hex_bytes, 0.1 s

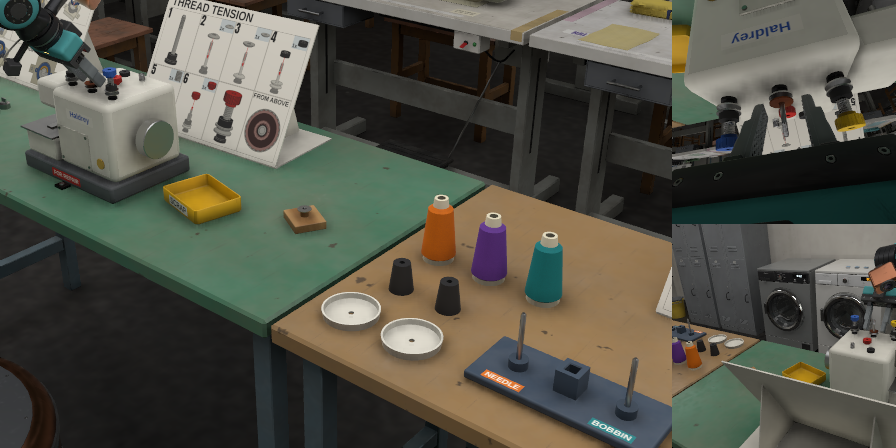R -463 599 1697, 40 78 48, -77 0 64, 40. Camera 819, 0 47 88, 100 0 0

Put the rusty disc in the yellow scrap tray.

8047FA800800800800FFF
